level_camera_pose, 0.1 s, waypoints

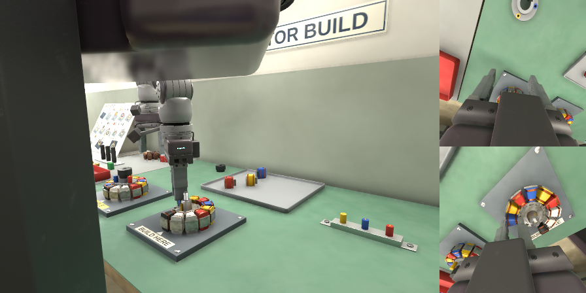R -94 196 555, 0 100 0, 30 0 -95, 23. L -225 149 844, 0 100 0, 91 0 -41, 71. Base. Camera 259, 0 17 99, 100 2 0
R476549389500600500530500405023 L444537461500600500591500459071 B500500500

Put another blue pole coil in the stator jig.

R476551389500600500530500405014 L444537461499600499591500459071 B500500501
